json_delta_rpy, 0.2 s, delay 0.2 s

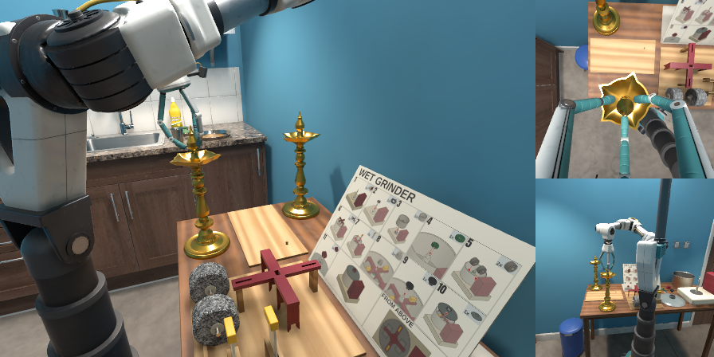R 366 -84 336, 11 -13 -99, -98 -17 -8, 40, tips 0 -27 199, 22 13 199, -23 13 199. Base. Camera -297 -559 509, 87 34 -35, 34 -94 -5

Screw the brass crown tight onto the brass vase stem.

{"arm": {"position": {"x": 0.0, "y": -0.3, "z": 0.2}, "rotation": {"roll": 0.6, "pitch": 0.8, "yaw": 0.1}, "grip": 0.24}}
